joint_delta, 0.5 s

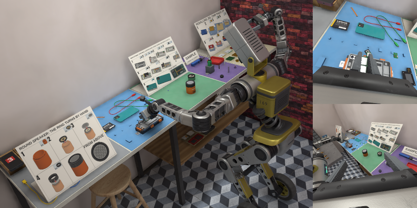R joints 65 63 10 107 -58 96 -2, 325 -287 365, 47 82 -34, 87 -50 0, 110. L joints 65 108 -67 107 -91 36 10, 433 545 82, 77 8 -63, 10 -100 0, 18. Torso joints 259. Base. Camera -895 1369 1125, 69 -49 -53, -64 -76 -13

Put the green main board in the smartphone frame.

R500500500500500500500500 L493504453460563457409497 B500500500
